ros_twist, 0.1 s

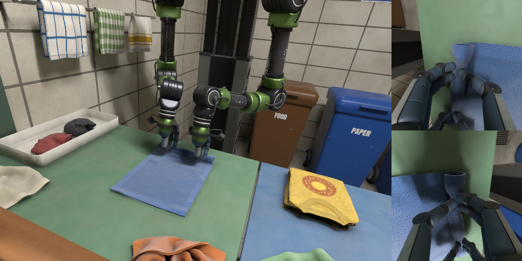R 303 -80 827, -36 0 -93, -93 0 36, 0, tips 0 -9 143, 12 8 145, -12 9 146. L 303 54 827, -36 0 -93, 93 0 -36, 2, tips 0 9 143, 12 -10 145, -12 -9 145. Base. Camera 1011 264 1273, -86 -29 -43, -36 93 8

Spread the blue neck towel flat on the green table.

right_twist: {linear: {x: -0.005, y: 0.004, z: -0.005}, angular: {x: 0.00, y: 0.00, z: 0.00}}
right_gripper: {position: 0.000}
right_thumb: {thumb_x: 0.000, thumb_y: 0.000, thumb_z: 0.000}
right_index: {index_x: 0.000, index_y: 0.000, index_z: 0.000}
right_middle: {middle_x: 0.000, middle_y: 0.000, middle_z: 0.000}
left_twist: {linear: {x: 0.000, y: 0.000, z: 0.000}, angular: {x: 0.00, y: 0.00, z: 0.00}}
left_gripper: {position: 0.000}
left_thumb: {thumb_x: 0.000, thumb_y: 0.000, thumb_z: 0.000}
left_index: {index_x: 0.000, index_y: 0.000, index_z: 0.000}
left_middle: {middle_x: 0.000, middle_y: 0.000, middle_z: 0.000}
cmd_vel: {linear: {x: 0.000, y: 0.000}, angular: {z: 0.00}}
